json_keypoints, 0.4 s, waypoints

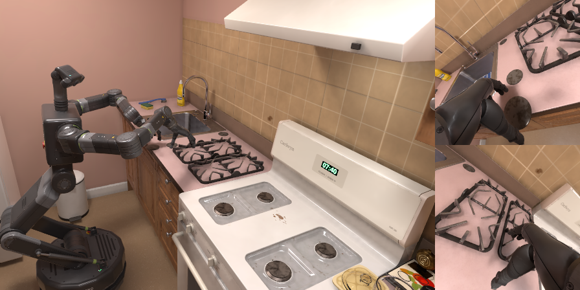R 572 -278 1032, 0 0 -100, 99 -17 0, 96, tips 15 -12 123, 21 106 124, 4 106 125, -13 107 122, -28 104 102. L 493 2 957, 6 -5 -100, -97 -23 -5, 95, tips 15 13 123, 21 -97 125, 4 -97 125, -11 -42 110, -28 -94 108. Base. Camera -37 -1703 1756, 46 78 -42, 87 -48 5
{"right": {"points": [572.0, -278.4, 1151.6, 514.6, -268.1, 1031.7, 628.9, -287.9, 1031.4], "thumb": [15.0, -12.0, 123.1], "index": [21.1, 105.7, 124.2], "middle": [4.0, 106.3, 125.3], "ring": [-12.5, 106.7, 121.6], "little": [-28.1, 104.4, 102.2]}, "left": {"points": [485.6, 7.7, 1076.4, 437.0, -11.3, 954.0, 548.9, 15.3, 959.6], "thumb": [15.1, 13.1, 122.7], "index": [21.0, -97.0, 125.4], "middle": [4.1, -97.2, 125.1], "ring": [-10.7, -41.8, 110.4], "little": [-27.8, -93.7, 107.6]}, "base": [0.0, 0.0, 0.000]}

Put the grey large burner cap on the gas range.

{"right": {"points": [571.9, -278.4, 1151.7, 514.6, -268.0, 1031.8, 628.9, -287.8, 1031.6]}, "left": {"points": [456.8, 9.0, 1070.0, 447.8, -34.4, 944.5, 533.2, 39.5, 965.5], "thumb": [15.1, 13.2, 122.9], "index": [21.0, -96.9, 125.5], "middle": [4.1, -97.0, 124.9], "ring": [-10.7, -41.7, 110.3], "little": [-28.1, -94.7, 107.2]}, "base": [0.0, 0.1, 0.000]}
